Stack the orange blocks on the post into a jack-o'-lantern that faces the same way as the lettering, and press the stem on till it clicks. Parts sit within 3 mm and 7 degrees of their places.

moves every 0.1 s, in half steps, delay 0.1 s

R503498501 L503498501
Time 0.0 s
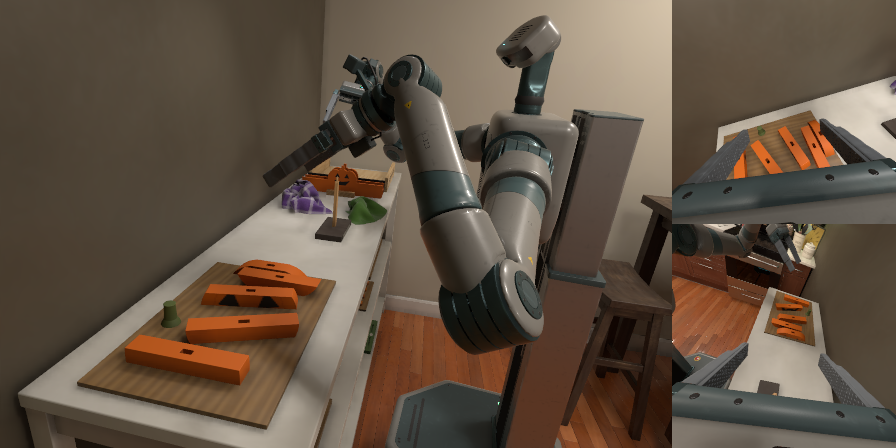C520 R509539561474561425403483519128e565563651 L479544437428562533541499591128e551564361

B499503502
B495510507
L504498498 B490520514
B485531521
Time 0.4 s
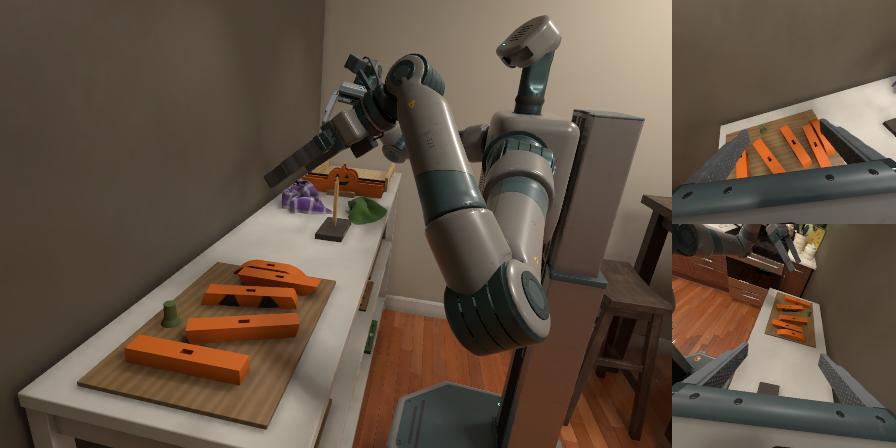C520 R509540558476560424403483518128e563563649 L480544434428562531539499592128e552564359

B480540528
B476548533
B472554537
B470558540
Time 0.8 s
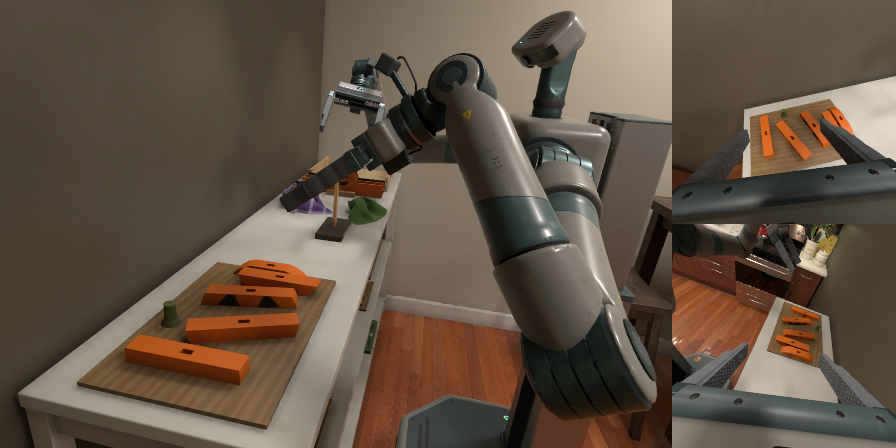C520 R508539527482560422402483510128e556563626 L491544401426562526531499595128e566564336

B469560543
B468561544
B468560543
B470558540
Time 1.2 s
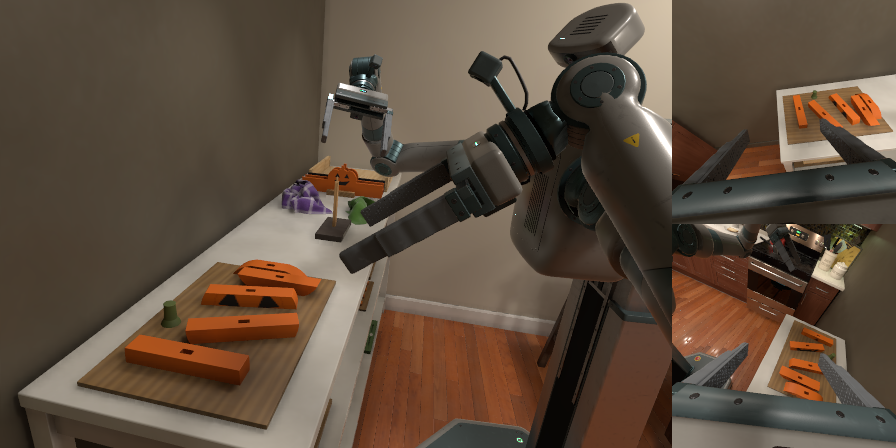C520 R512539484492561421401483497128e547563589 L510545356423562516519498598128e593564302

B473553537
B477547533
B481539528
B485530521
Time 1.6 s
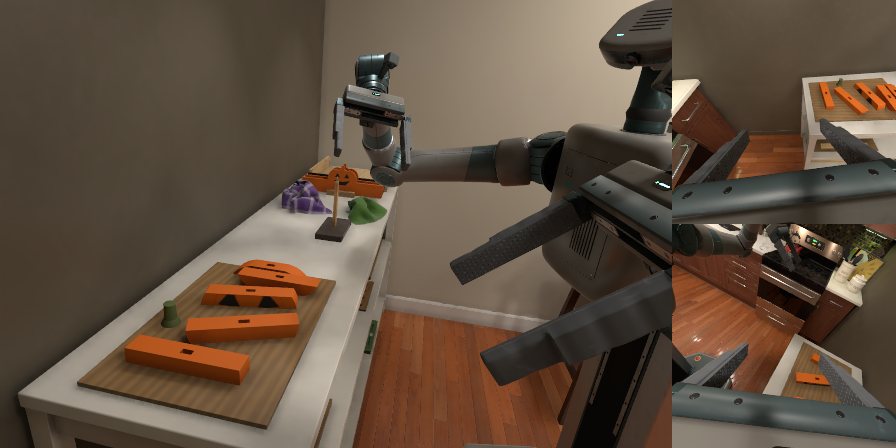C520 R520539448500561421402483487128e543563555 L531544321422561508509498600128e620563274

B490519514
B496509507
hold
hold
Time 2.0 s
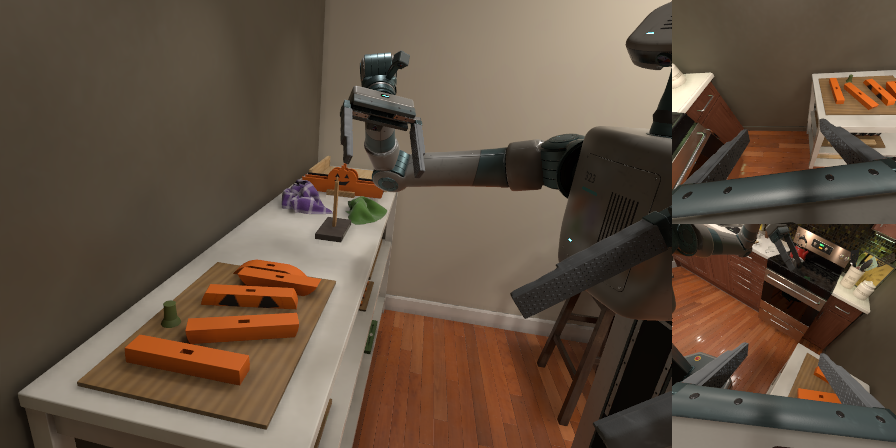C520 R523539436503561421403483484128e543563541 L539544310421561506506498600128e632563264

hold
hold
hold
hold
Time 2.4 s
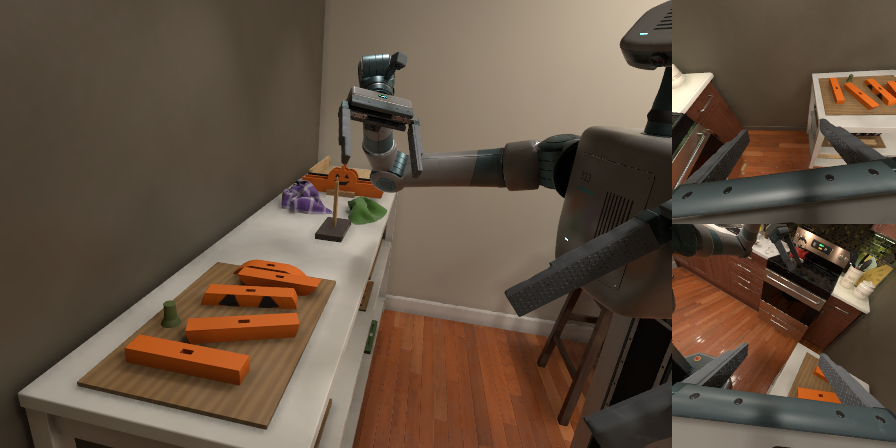C520 R523539437503561420403483484128e542563541 L538544310421562505506498600128e632564264

hold
hold
hold
hold
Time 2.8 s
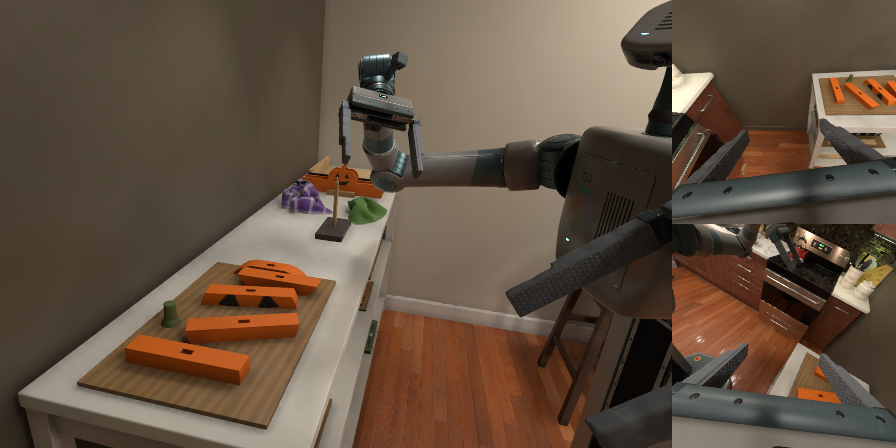C520 R522539437503561420403483484128e542563541 L538544310421562505506498600128e632564264

R497506503502508499500
R491514508502516499500
R484526513504528498500
R477534516506536498500
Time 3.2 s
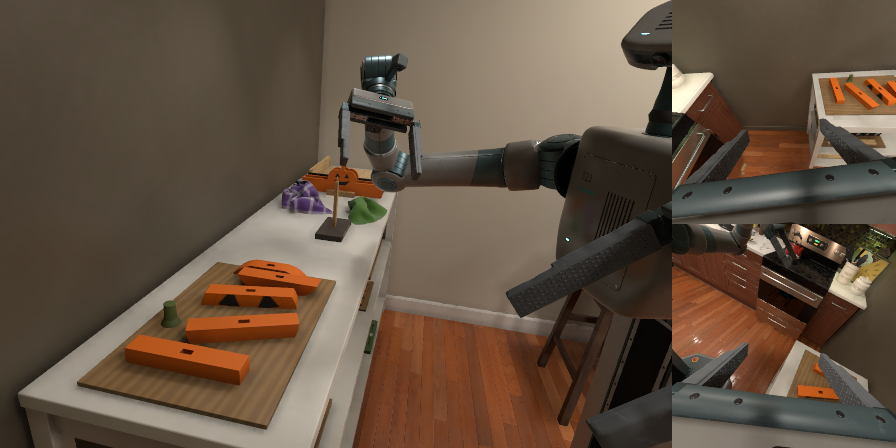C520 R521541437498561421402484489128e543563542 L538544310421562505506498600128e632564264

R475540517507542497500
R473544518507544495500
R474544520507546495500
R472544521507546495500
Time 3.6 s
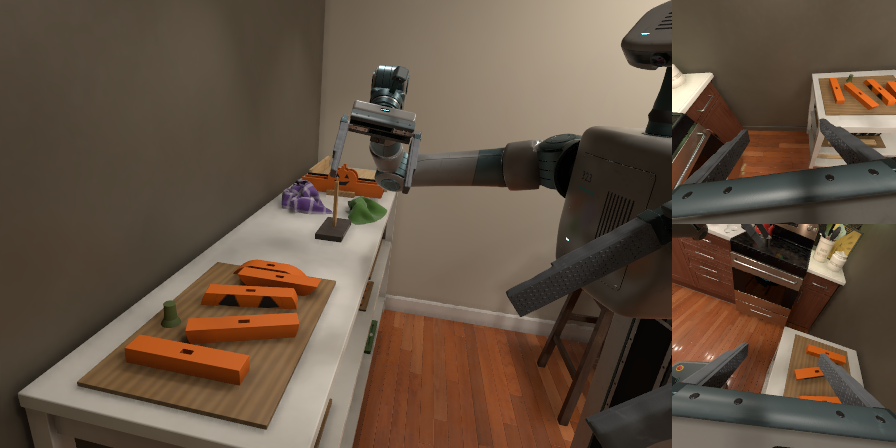C520 R516548440481565426402486513128e546564546 L538544310421562505506498600128e632564264

R474544520507546495500
R474544522506546493500
R474546522504548494500
R476544521504548494491
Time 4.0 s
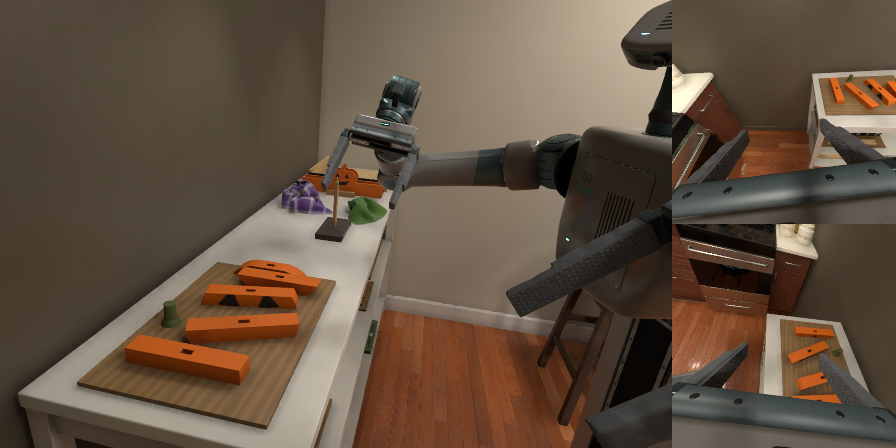C520 R511556443464568437409489539128e548564549 L538544310421562505506498600128e632564264

R476546521500546496500
R477544518497546497486
R477546518494546500500
R477544518493546503490
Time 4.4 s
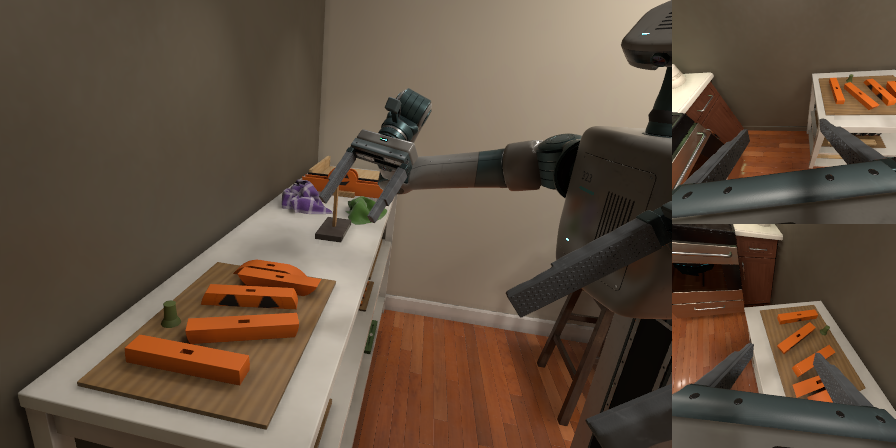C520 R507564446450569449423491564109e548567548 L538544310421562505506498600128e632564264

R476544521493546503500
R479544522493546503490
R478544520493546503500
R480546519493546505490
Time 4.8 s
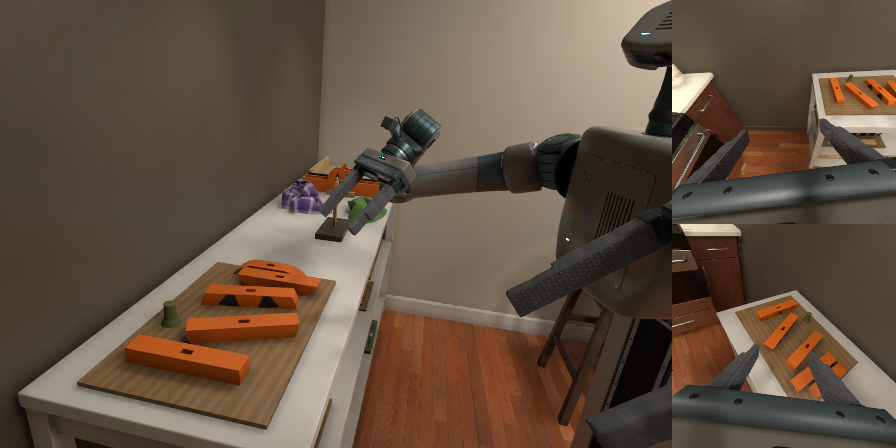C520 R502572449436567462444494583089e549573546 L538544310421562505506498600128e632564264

R481546521493548505500e495540467
R483546520494548507490e491518478
R483546520494548507500e486498482
R483546522494546507490e483480485
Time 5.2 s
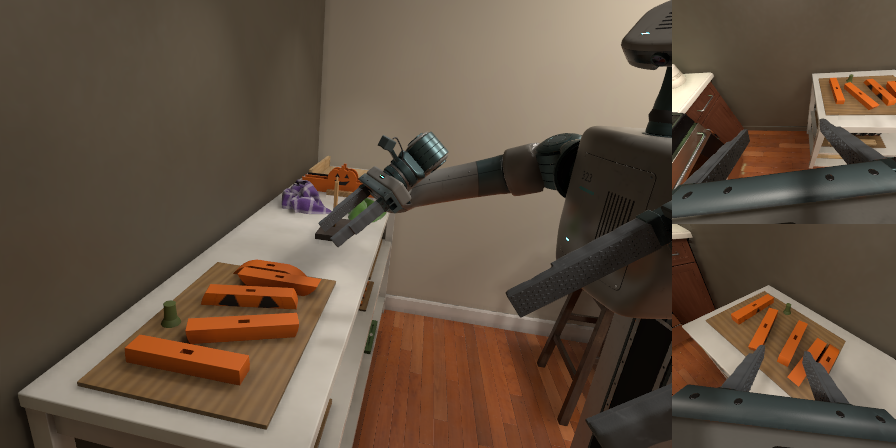C520 R499581452425563479469496595069e548579541 L538544310421562505506498600128e632564264

R485544521494546507500e478476483
R485544521494544507494e476476475
R486540519497540508500e474476470
R490534517498536505497e475478472
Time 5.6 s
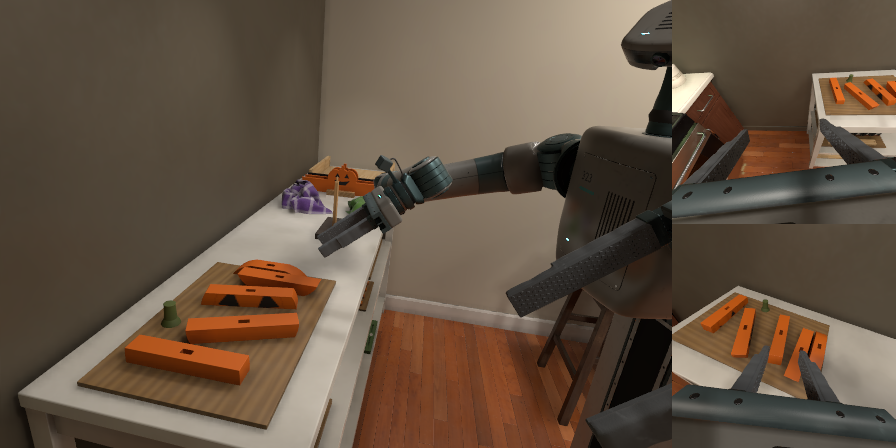C520 R495589455420559498496499600053e545576537 L538544310421562505506498600128e632564264

R493524514498528505500e479478476
R498516510499518503500e486486482
R499510507e493492490
R500502504500504500500
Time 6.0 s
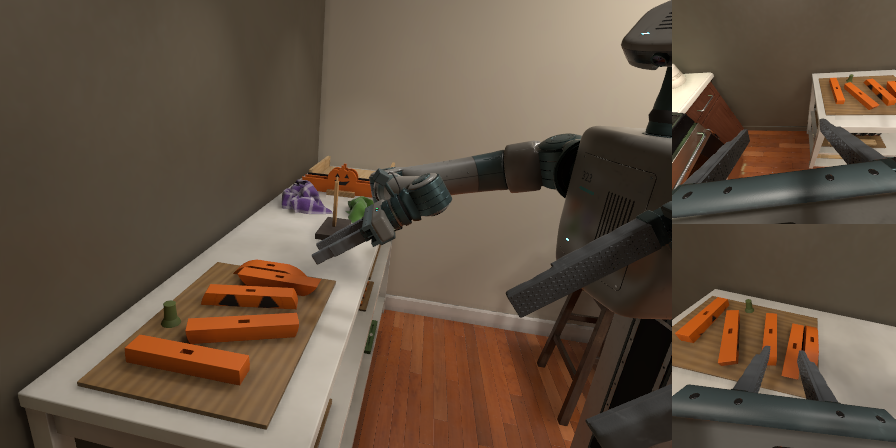C520 R494593457419557510512500599050e541572533 L538544310421562505506498600128e632564264

R502498504
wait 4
R503498503
hold
hold
R481496517500502500500e498470516
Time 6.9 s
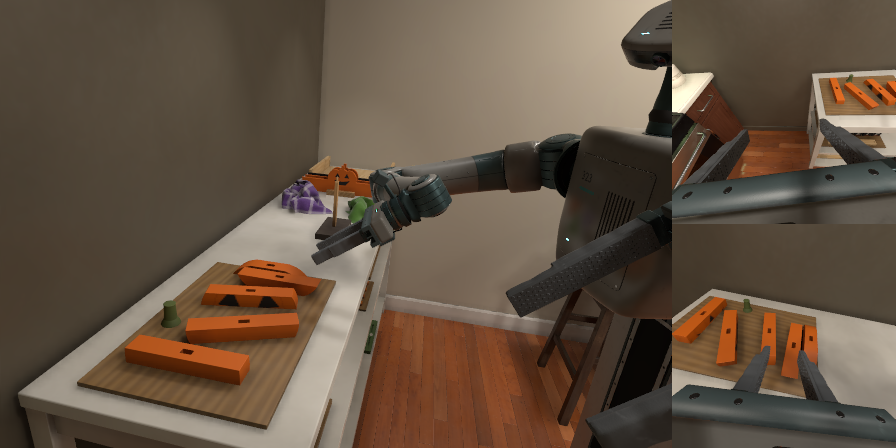C520 R494594458419557511513500599050e541572533 L538544310421562505506498600128e632564264

R459498532499506498500e498442531
R441514545498510496500e499426539
R438534548498512496500e501436534
R446544542498510496500e502450525
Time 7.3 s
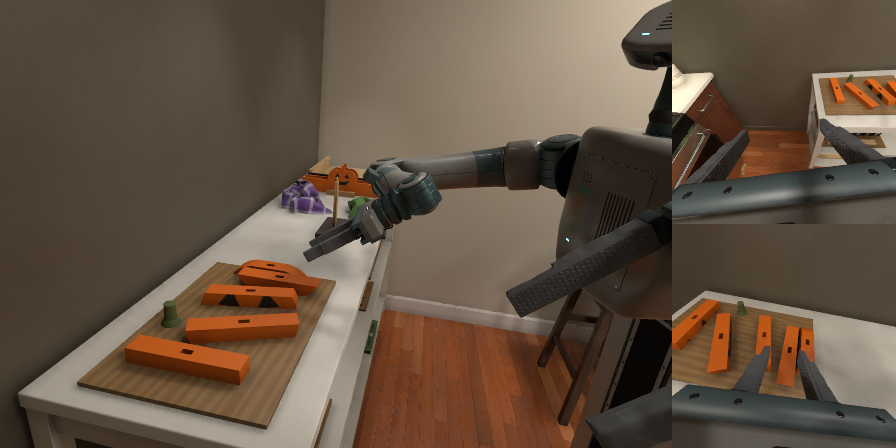C520 R488594461419558513516500599050e540565537 L538544310421562505506498600128e632564264

R461542532498508496500e501468513
R479526517e500482506
Re500488504
hold
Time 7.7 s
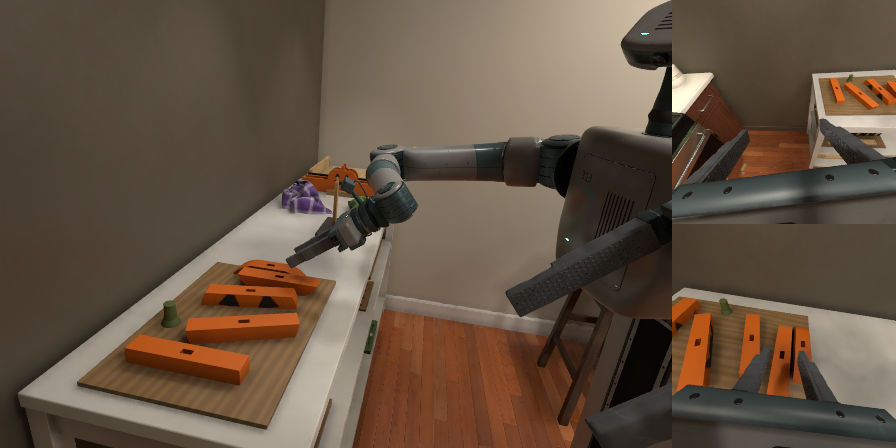C520 R480601467422560517522500598050e541558540 L538544310421562505506498600128e632564264

hold
hold
R518514497500500500497
R531528491e495508489
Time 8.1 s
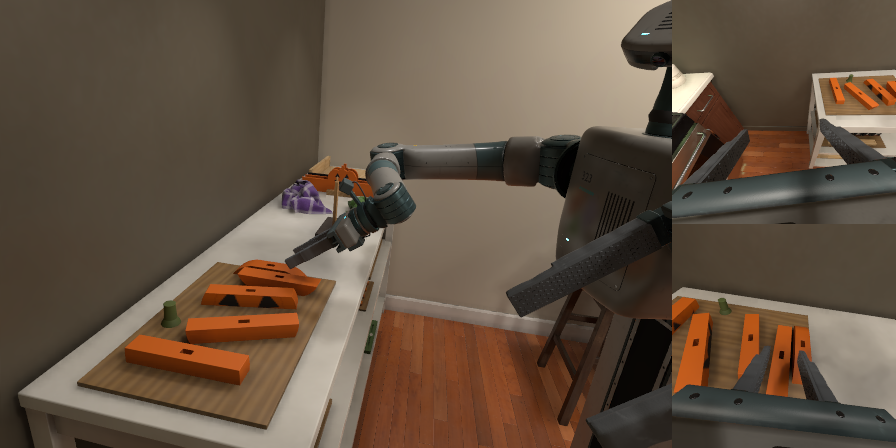C520 R480602467422560517522500598050e541557540 L538544310421562505506498600128e632564264

R538540488e492502486
R531540491e489488485
R520538496e493496488
R507536501e498504494
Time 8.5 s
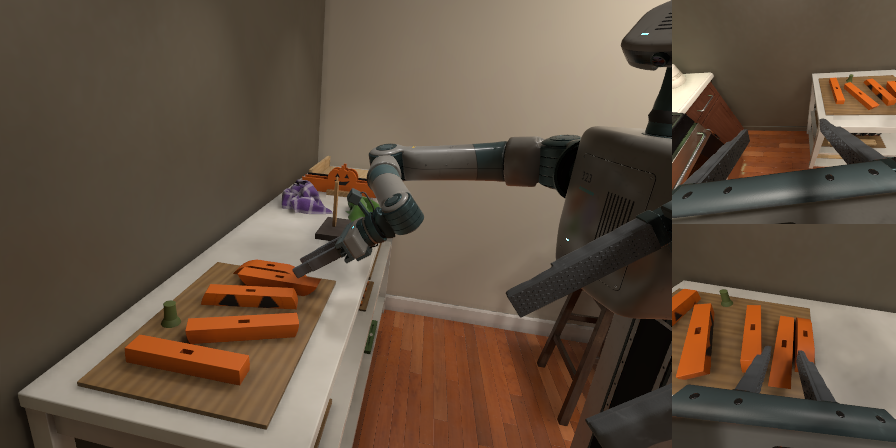C520 R485607465422560517522500598047e540557538 L538544310421562505506498600128e632564264

R499534503
R495534504
R494534502
R495530504
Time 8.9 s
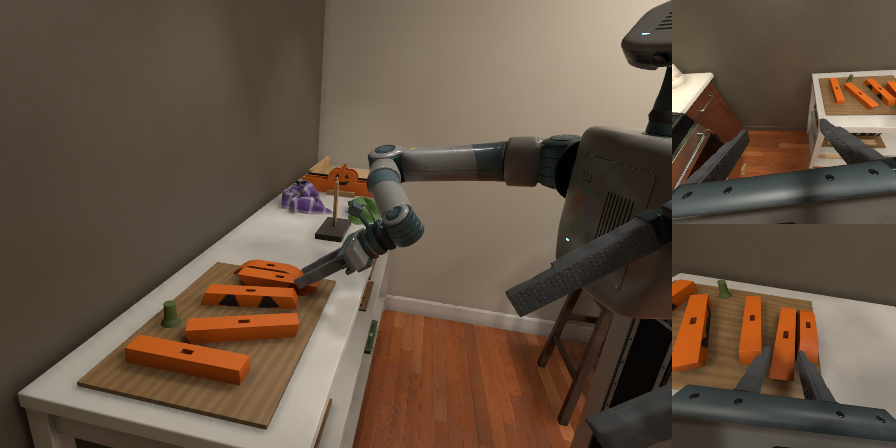C520 R485614465422560517522500598047e539559537 L538544310421562505506498600128e632564264

R497520503
hold
hold
R503500501500500500480
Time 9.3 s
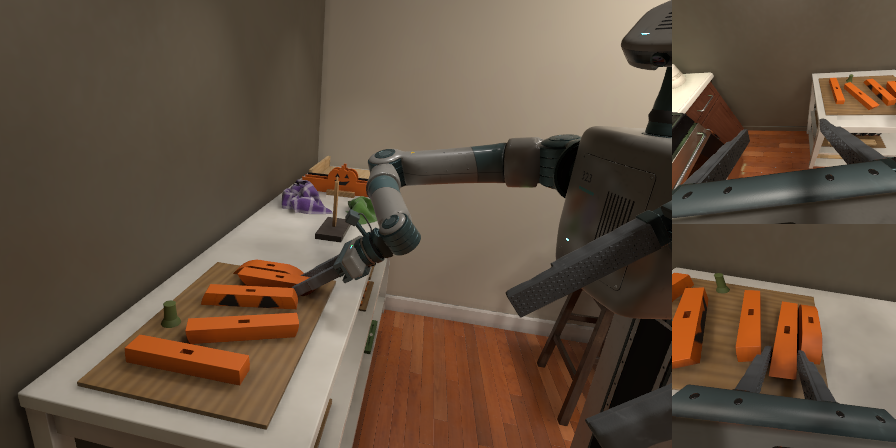C520 R484618466422560517522500598047e540561537 L538544310421562505506498600128e632564264

hold
hold
hold
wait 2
R503474501
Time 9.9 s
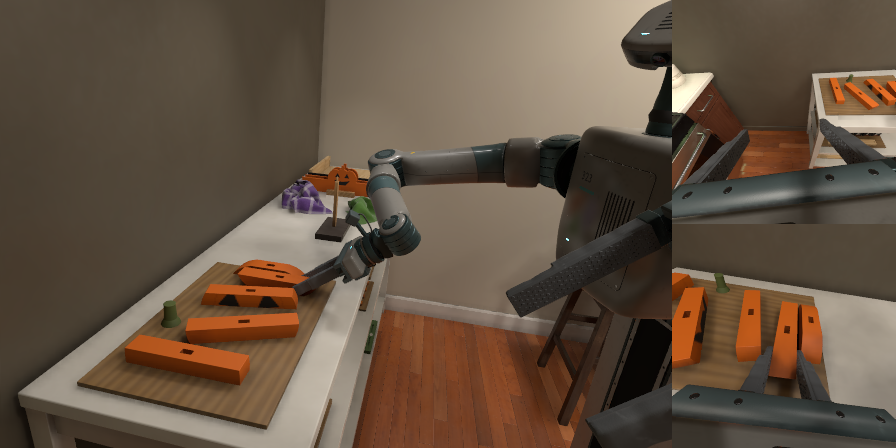C520 R484618466422560518522500598039e540562537 L538544310421562505506498600128e632564264

R502448504
R500418511499502503500e496450510
R503406523499508503500e497442512
R505412542501520502500e492424506
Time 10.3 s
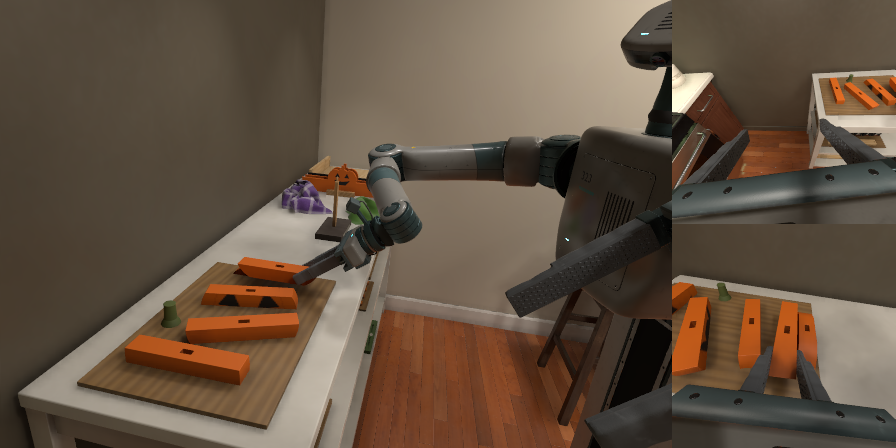C520 R484609466422560518522500598039e540558538 L538544310421562505506498600128e632564264

R503424559500532500500e490414496
R502438577500542500500e489408494
R504442585500546500500e496408495
R505444589500548500500e500402494
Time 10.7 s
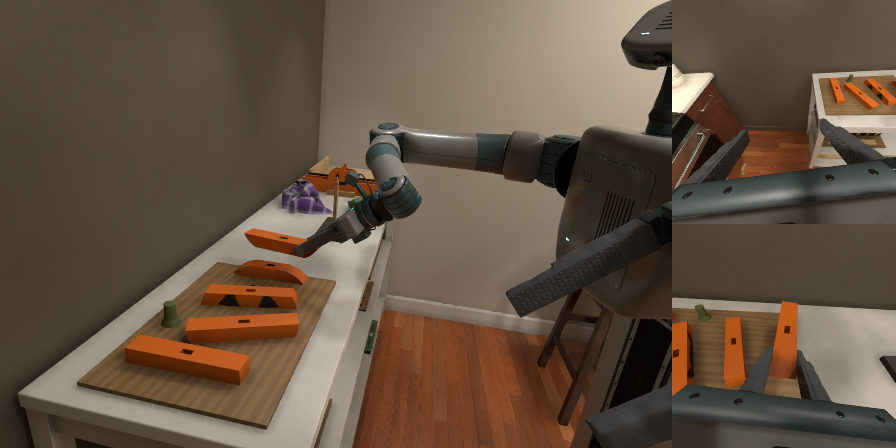C520 R484597476426560532540501592039e538544539 L538544310421562505506498600128e632564264

R508444590502548499500e503404497
R508444590502548499500e507404497
R510444589500548500500e512410497
R510444589500548500500e516410496
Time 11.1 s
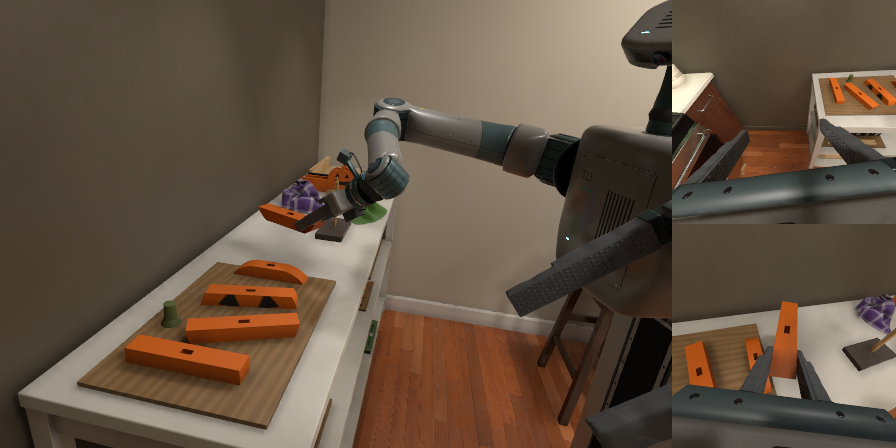C520 R485588492438560551564500577039e539527538 L538544310421562505506498600128e632564264

R511446587500548500500e518410492
R511448587500546500500e519414490
R511450587500546500500e521420489
R510454589500546500500e519444499
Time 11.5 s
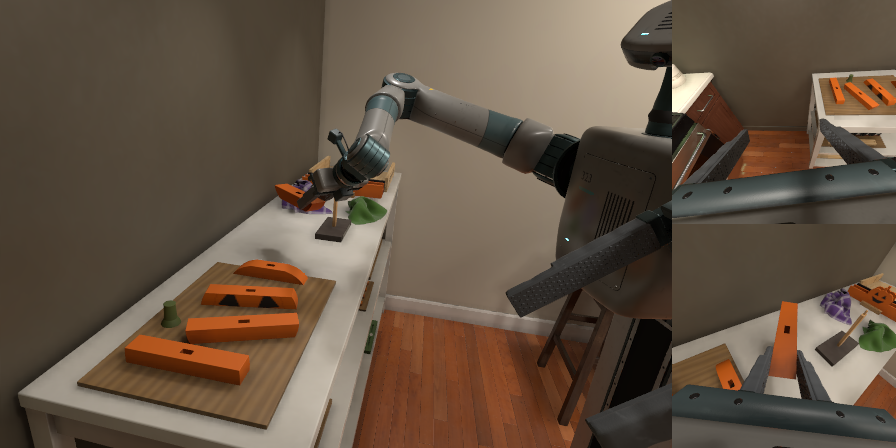C520 R486579507455560566583500556039e542512538 L538544310421562505506498600128e632564264

R510462591500546500500e517458499
R511468593500546500500e514470503
R511472597501546502500e514478507
R512478599503546501500
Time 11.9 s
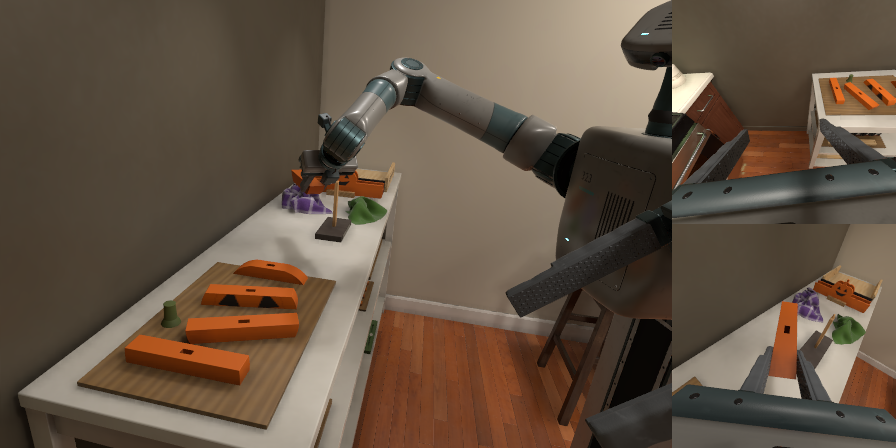C520 R487572522475560576595500531039e546503538 L538544310421562505506498600128e632564264

R512486601502546499500
R511492604500546500500
R511498604500544500500
R511502597501542502500
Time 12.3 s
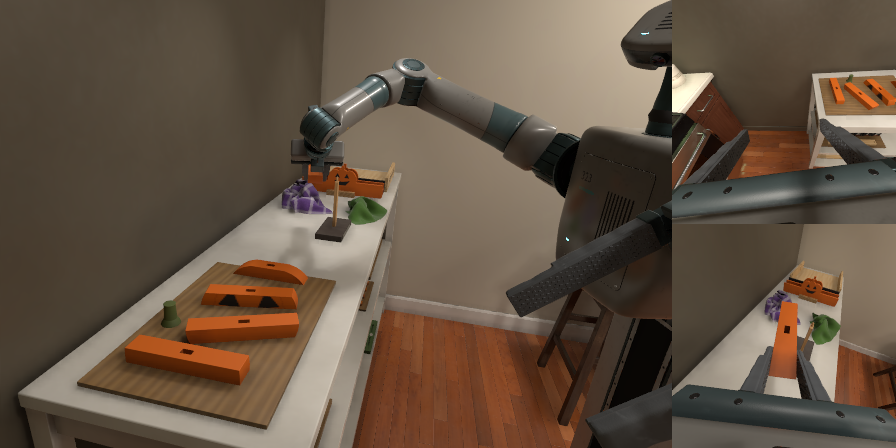C520 R488570539498560580600500503039e548503542 L538544310421562505506498600128e632564264

R510502585503536501500
R508500566503528501500
R507500547502520499500
R505498528
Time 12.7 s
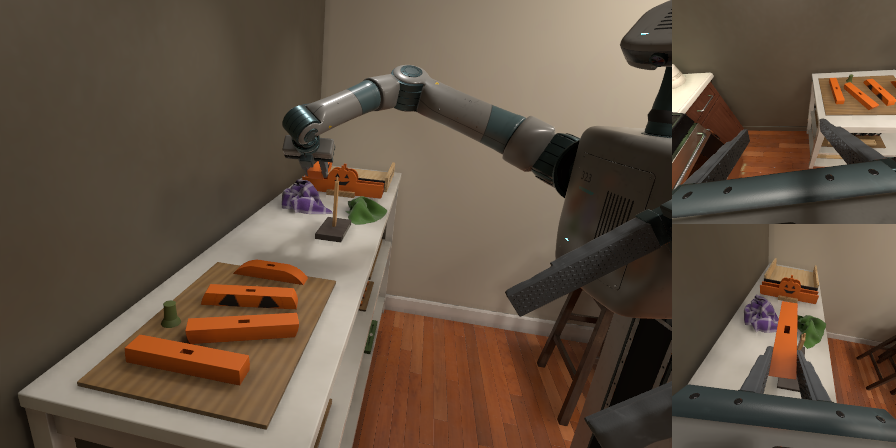C520 R489571554515560579598500482039e549507545 L538544310421562505506498600128e632564264

R504498514500506500500
hold
hold
hold
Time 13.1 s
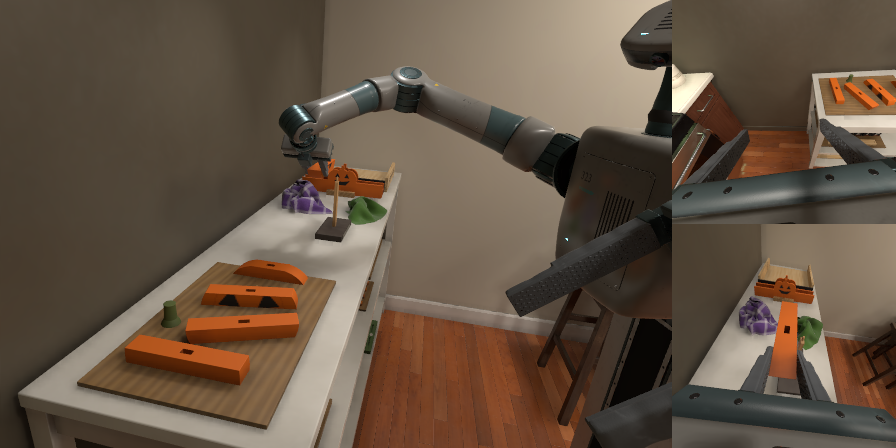C520 R490571556518560578598500478039e549508546 L538544310421562505506498600128e632564264

hold
R518498506e507494506
R535500511503498501500e517492519
R553500517e527492532
R558502519e531496537
R553500517
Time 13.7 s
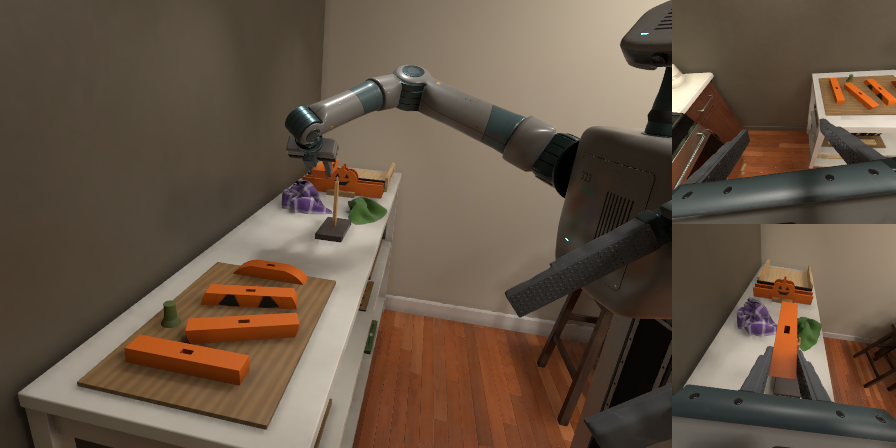C520 R493571557517560579598500479039e551506549 L538544310421562505506498600128e632564264

R540502513
R525504507
R512510503
R505514502
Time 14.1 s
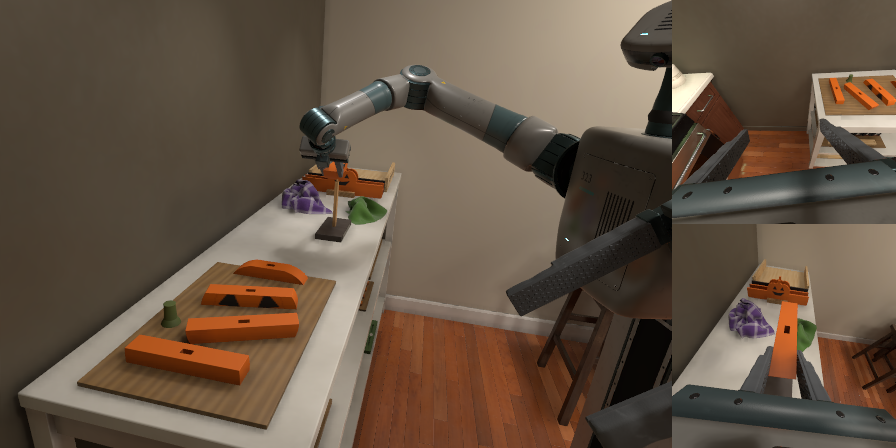C520 R501572560517560579598500479039e556506555 L538544310421562505506498600128e632564264

R503516501
R503516501
R503516501
R503518501
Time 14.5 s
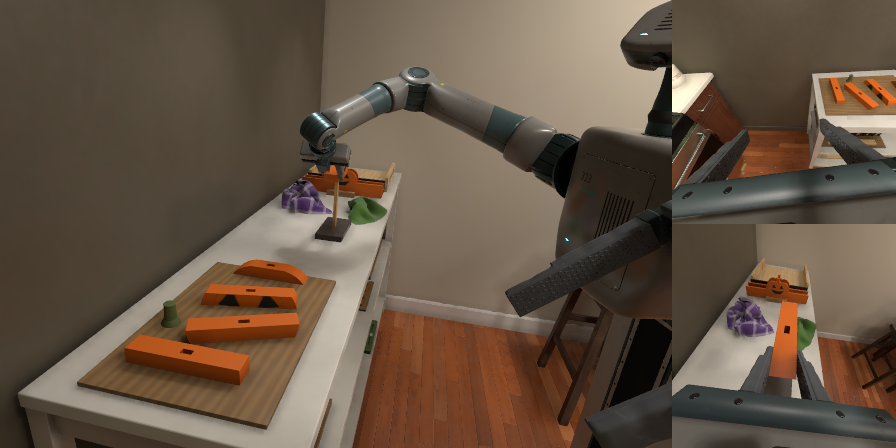C520 R502575560517559579598500479039e556508555 L538544310421562505506498600128e632564264

R503518501
R503516501
R503514501
R503512501
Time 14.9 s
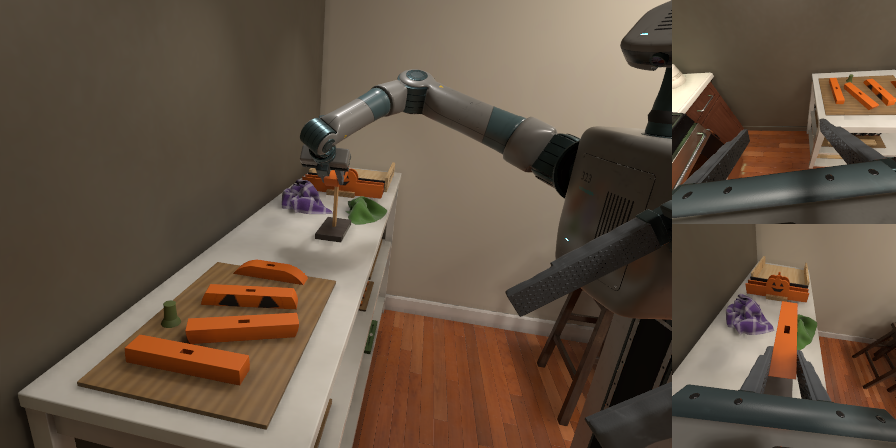C520 R502578560517559579598500479039e555509555 L538544310421562505506498600128e632564264

hold
hold
hold
R503518501
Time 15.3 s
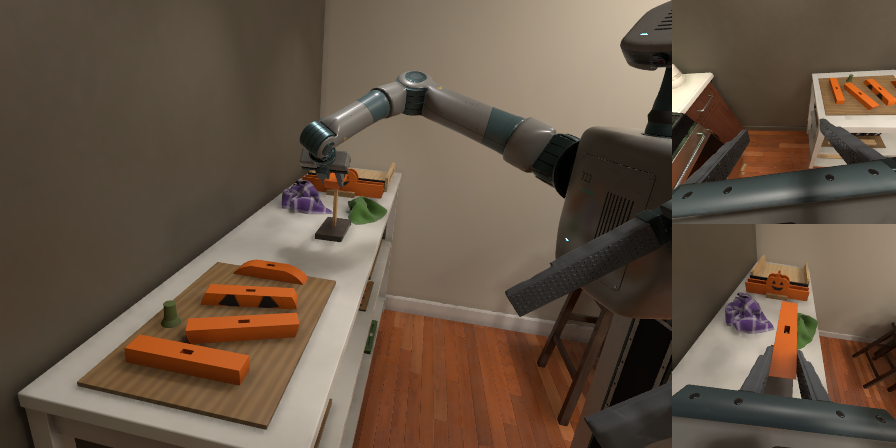C520 R502579560517559579598500479039e555510555 L538544310421562505506498600128e632564264

R503540501
R503568501
R500582500
R500592500e478544490
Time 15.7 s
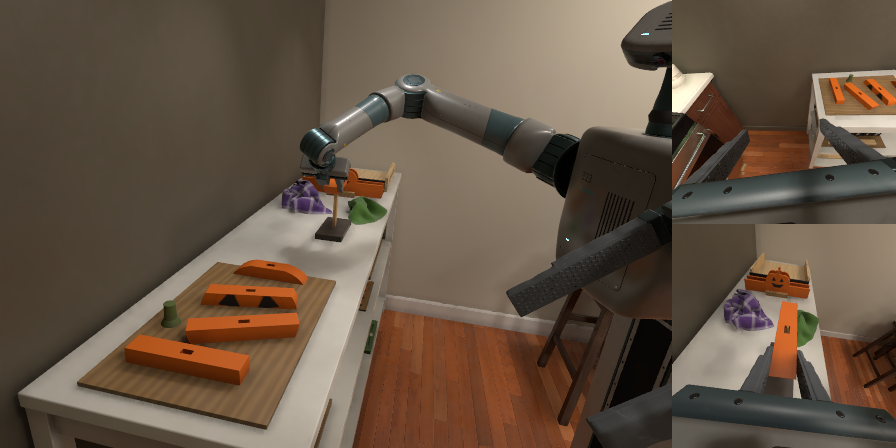C520 R502585560517559579598500478039e553513555 L538544310421562505506498600128e632564264

R500594500e477546488
R501592502e477548486
R503590501e479548487
R503576501
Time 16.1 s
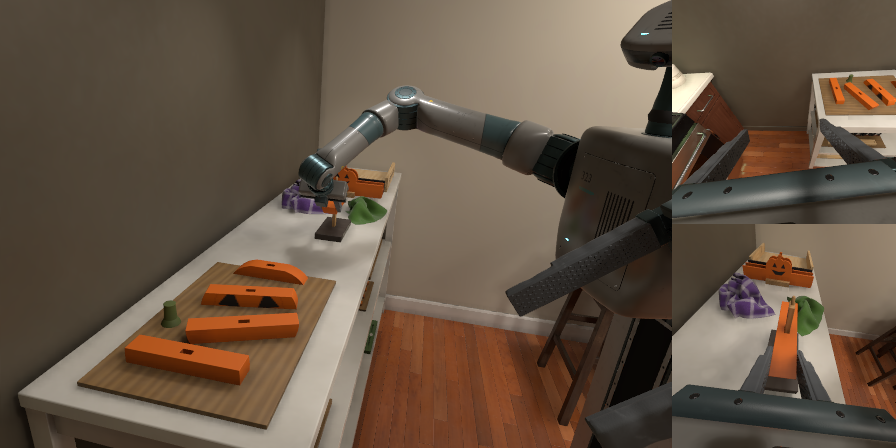C520 R502601560517559579598500478039e549521553 L538544310421562505506498600128e632564264

R503562501
R502542499
R502528499
R502514499
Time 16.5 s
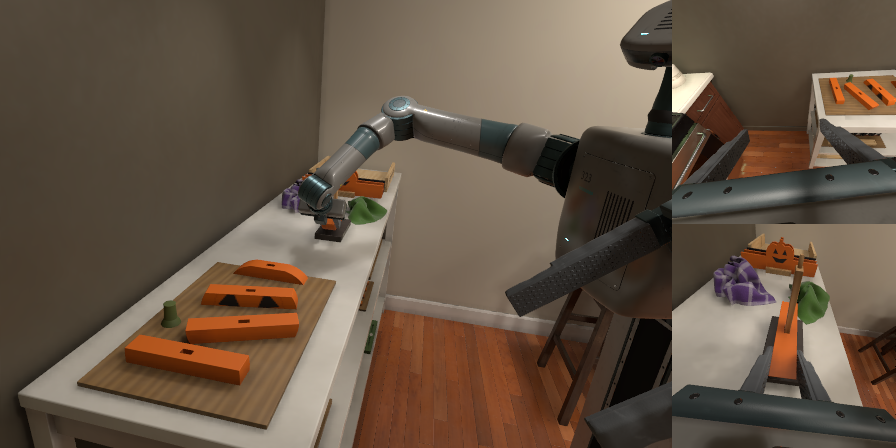C520 R502613560517559579598500479039e547528551 L538544310421562505506498600128e632564264

R503506501500500500523
hold
hold
hold
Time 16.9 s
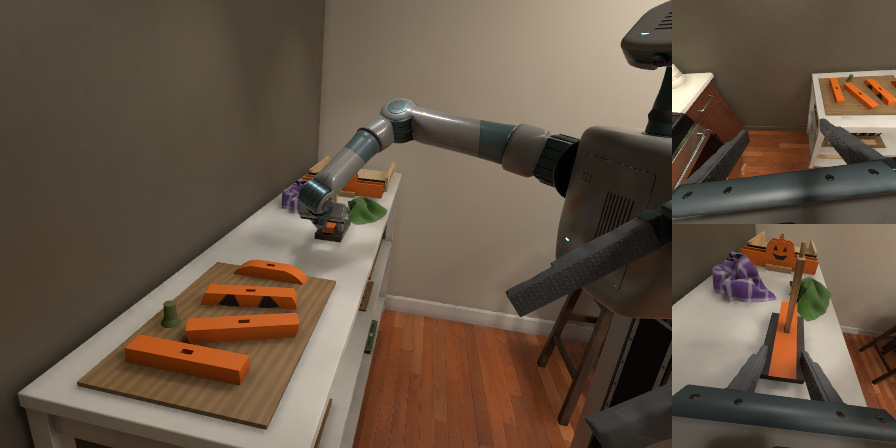C520 R502615560517559579598500479062e547529551 L538544310421562505506498600128e632564264

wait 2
R497484482
R492470460
R484450431
R481440415500498500500
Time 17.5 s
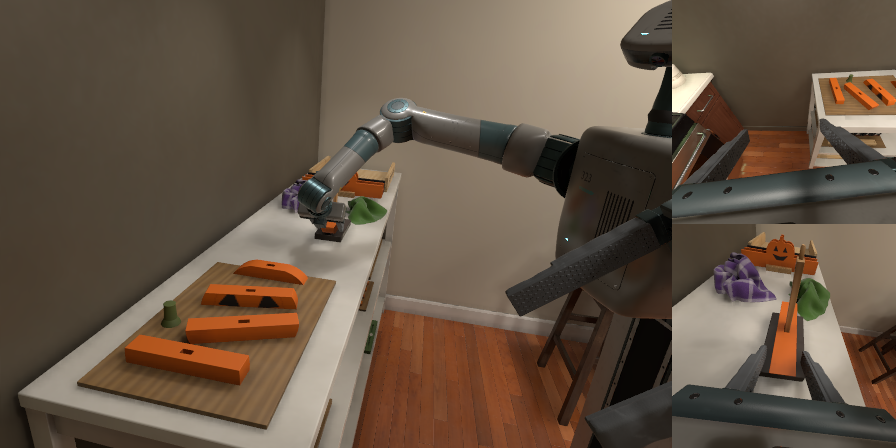C520 R501614557517559579598500479062e546528549 L538544310421562505506499600128e632564264

R478434403498492501500
R478438403498484501500
R476442408496472500500e483454455
R473448411494462500500
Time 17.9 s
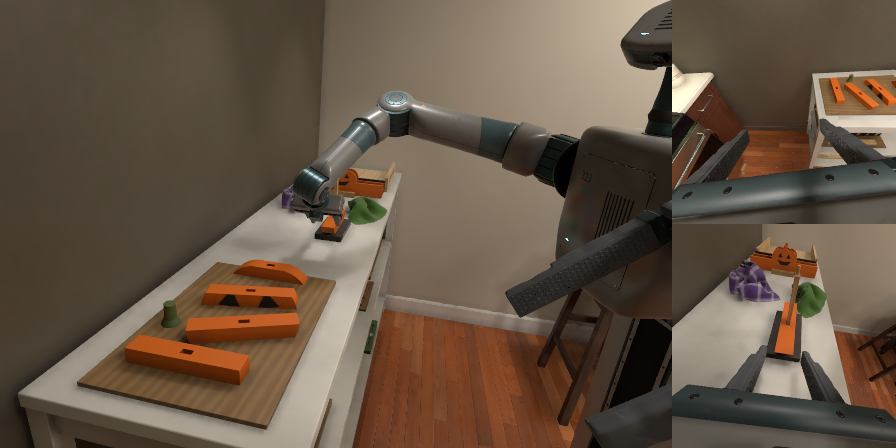C520 R498605543515560579598500481062e542523542 L538544310421562505506498600128e632564264

R474452413494458500500
R474454413494456500500
R474454413493456499500
R474454413493454499500
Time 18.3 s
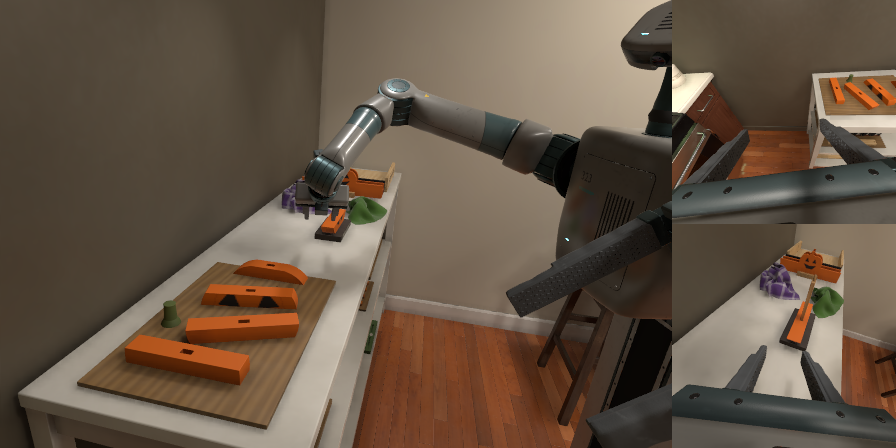C520 R493595525495562578600500507062e540515536 L538544310421562505506498600128e632564264

R475454411491454499500
R475454411493454499500
R474456409492456497500e499464472
R475460411494456496500e500466474
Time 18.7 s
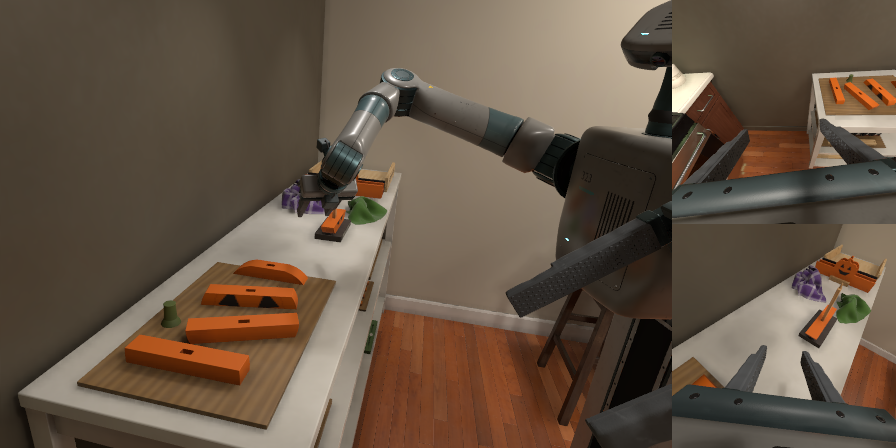C520 R488587509474566571594500534062e540509532 L538544310421562505506498600128e632564264

R476466408492456497500e500470474
R476472408492454497500e499478477
R478482407495454498500e496484476
R476488408497454499500e493490473
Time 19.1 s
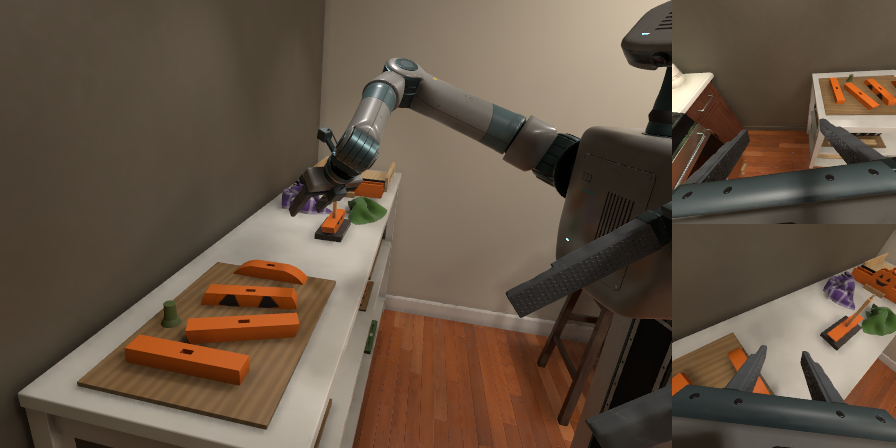C520 R484581493458569559582500558062e541503527 L538544310421562505506498600128e632564264

R478498407501454502500e489496468
R476506408502456504500e485502465
R477514405502456506500
R478522407503454507500
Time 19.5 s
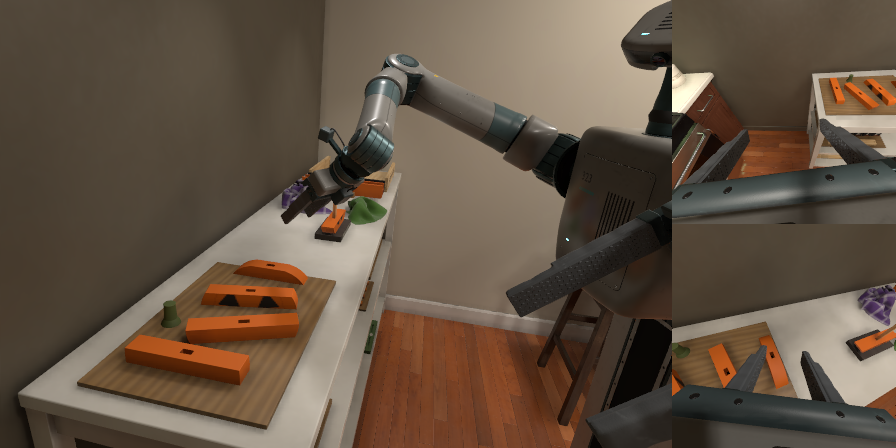C520 R480580477444569546563500578062e539501522 L538544310421562505506498600128e632564264

R477530405503454507500
R478536407503454507500e480526463
R479540405501454508500e481528465
R481540404501454508503e482530467
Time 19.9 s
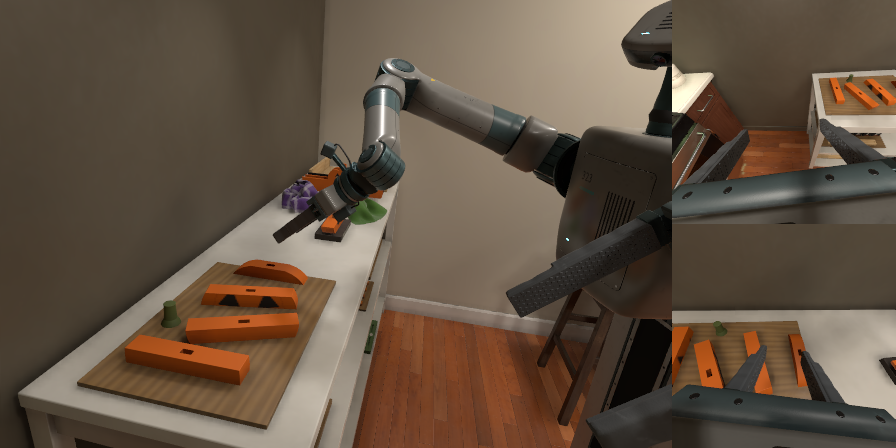C520 R476585460431566530540500591062e536505516 L538544310421562505506498600128e632564264

R481542404501454508500e480536469
R481540404501454508500e481538471
R481540404499454509500e483540475
R484540407499456509500e484538478
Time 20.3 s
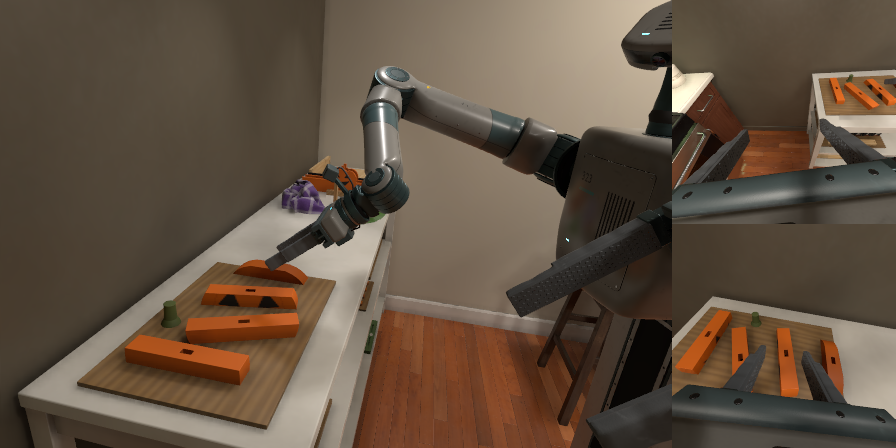C520 R472592443422562511514500599065e533510510 L538544310421562505506498600128e632563264

R486536417499460509500e486538482
R489530427499464507500e488536488
R492522445498472505500e492528491
R493514464497480503500
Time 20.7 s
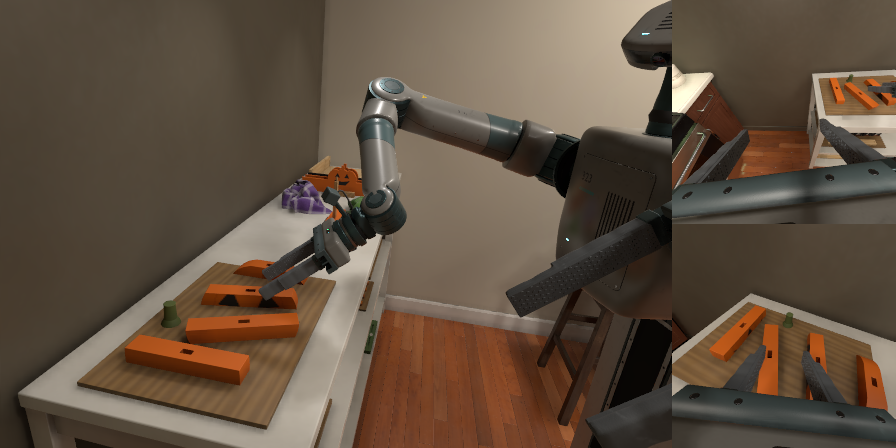C520 R470599427419558492490500599065e530516506 L538544310421562505506498600128e632563264

R497506482
hold
hold
R503498501
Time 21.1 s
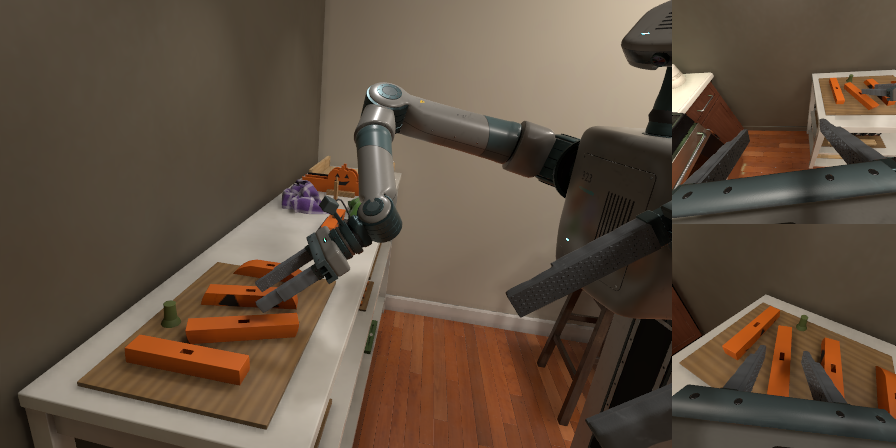C520 R468601422419557484481500598065e530518505 L538544310421562505506498600128e632564264

hold
R501502502
R489514500
R478530499501500502500
R470544495e490540481
